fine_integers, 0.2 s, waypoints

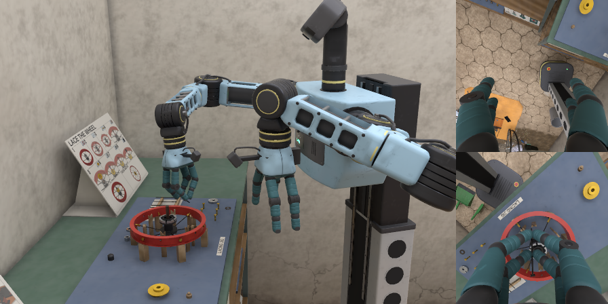R 454 -68 180, -9 12 -99, 84 54 -1, 0, tips 19 -6 131, 19 8 131, -19 8 131, -19 -8 131. L 331 341 293, 0 0 -100, 0 -100 0, 112, tips 19 66 131, 19 -66 131, -19 -66 131, -19 66 131. Base. Camera 616 1159 683, -22 -93 -30, -97 24 -2
45409,-6827,17986,-14461,-26364,-978,0,1857,-589,13096,1857,763,13101,-1857,803,13117,-1857,-796,13059,33098,34121,29316,-31403,3,25,11170,1855,6610,13104,1857,-6607,13105,-1857,-6608,13104,-1857,6611,13102,0,0,0

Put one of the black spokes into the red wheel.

45062,-5488,13672,-13079,-26803,-1093,0,1857,-487,13046,1857,502,13059,-1857,512,13063,-1857,-536,12946,33105,34082,29317,-31403,2,17,11170,1855,6611,13104,1857,-6607,13105,-1857,-6608,13104,-1857,6614,13101,6,-39,3
